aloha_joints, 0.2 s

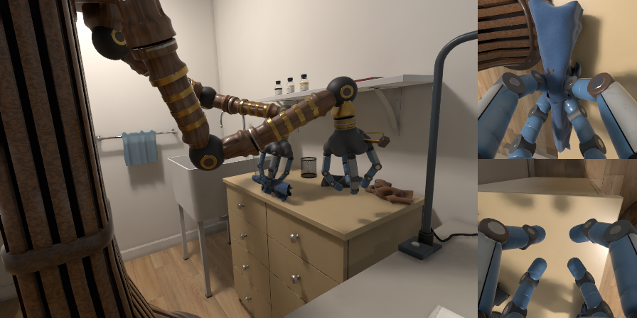R joints -43 26 67 108 -21 -107 -167, 645 -327 259, 17 0 -99, -69 71 -12, 50, tips 0 -35 179, 35 0 179, 0 35 179, -35 0 179. L joints 20 64 -99 81 83 -87 -74, 582 -1 216, -34 1 -94, 69 68 -24, 13, tips 0 16 180, 19 -2 180, 1 -16 180, -16 2 179. Torso joints 463. Base. Camera 0 -781 494, 48 86 -18, 86 -50 -7
[0.356, 1.122, -1.728, 1.412, 1.444, -1.524, -1.299, 0.07, 0.000, 0.016, 0.180, 0.019, -0.002, 0.180, 0.001, -0.016, 0.180, -0.016, 0.002, 0.179, -0.754, 0.454, 1.170, 1.882, -0.365, -1.873, -2.908, 0.26, 0.000, -0.035, 0.179, 0.035, 0.000, 0.179, 0.000, 0.035, 0.179, -0.035, 0.000, 0.179, 0.463, 0.000, 0.000, 0.000]

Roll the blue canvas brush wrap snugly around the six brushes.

[0.300, 1.112, -1.706, 1.362, 1.468, -1.533, -1.300, 0.00, 0.000, 0.012, 0.178, 0.012, 0.000, 0.176, 0.000, -0.009, 0.176, -0.011, 0.000, 0.176, -0.754, 0.454, 1.170, 1.881, -0.365, -1.872, -2.908, 0.26, 0.000, -0.035, 0.179, 0.035, 0.000, 0.179, 0.000, 0.034, 0.179, -0.035, 0.000, 0.179, 0.463, 0.000, 0.000, 0.000]
